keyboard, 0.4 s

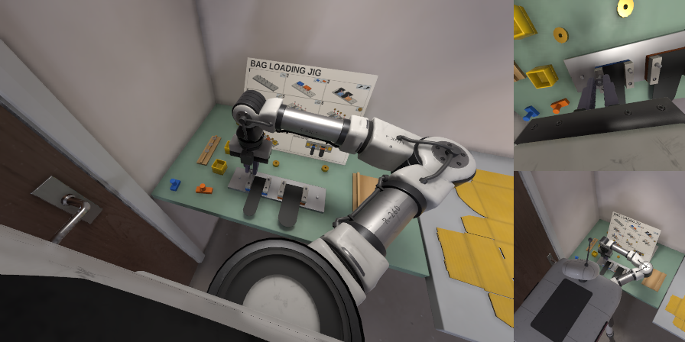R -17 483 362, -1 100 0, 96 1 -29, 15. Base. Camera 1375, 0 81 59, 100 0 0

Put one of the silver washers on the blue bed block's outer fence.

> d1 f1 e1 x15
